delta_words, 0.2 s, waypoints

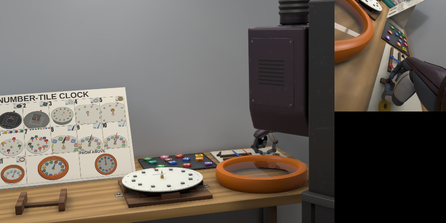R 306 478 1825, 0 100 0, -99 0 14, 7, tips 15 24 91, 15 51 92, 5 37 58, -8 34 52, -17 34 47. Base. Camera 1276, -1 17 99, 100 4 0

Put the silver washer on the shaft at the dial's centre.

R left 7 up 27 near 6 tipaway 0 close 7t501506497i501493497m500500498r500500499l500500500
